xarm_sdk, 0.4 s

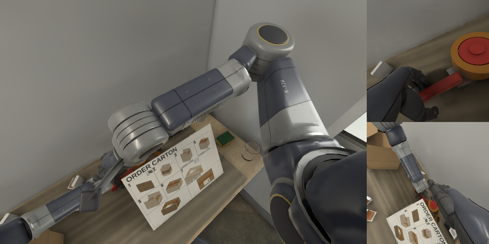R 301 44 420, -15 -15 -98, 69 69 -21, 28, tips 56 104 74, 26 140 101, 4 153 102, -18 145 98, -40 123 85. L 475 170 42, -9 -25 -96, -85 -48 21, 48, tips 15 -16 124, 21 -78 125, 4 -78 125, -12 -79 121, -28 -81 109. Base. Head -20 50. Camera 106 -25 839, 60 -22 -77, -34 -94 0
right.set_servo_cartesian([300.6, 44.4, 420.1, -168.0, 0.1, 135.0])
right.set_gripper_position(245)
right.move_thumb(55.8, 104.1, 74.0)
right.move_index(26.1, 140.4, 100.8)
right.move_middle(4.3, 153.2, 101.8)
right.move_ring(-17.6, 145.2, 97.6)
right.move_little(-40.1, 122.6, 85.3)
left.set_servo_cartesian([475.4, 170.0, 41.6, 167.7, -9.7, -58.3])
left.set_gripper_position(424)
left.move_thumb(14.7, -15.5, 124.3)
left.move_index(20.8, -78.5, 125.5)
left.move_middle(4.3, -78.3, 125.0)
left.move_ring(-12.1, -78.8, 121.4)
left.move_little(-27.7, -80.9, 109.2)
base.move(0.0, 0.0, 0.0)
head.move(-20.0, 50.0)

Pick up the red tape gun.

right.set_servo_cartesian([300.7, 44.5, 420.1, -167.9, 0.1, 135.0])
right.set_gripper_position(242)
right.move_thumb(55.8, 104.3, 74.2)
right.move_index(26.3, 143.3, 97.0)
right.move_middle(3.8, 152.7, 102.5)
right.move_ring(-18.3, 145.0, 97.6)
right.move_little(-40.1, 122.6, 84.6)
left.set_servo_cartesian([475.6, 169.8, 42.1, 167.8, -9.7, -58.2])
left.set_gripper_position(333)
left.move_thumb(14.7, -20.5, 124.3)
left.move_index(20.7, -73.5, 125.5)
left.move_middle(4.3, -73.3, 125.0)
left.move_ring(-12.1, -72.9, 121.4)
left.move_little(-27.8, -74.9, 109.2)
base.move(-0.1, 0.2, 0.0)
head.move(-20.2, 50.0)
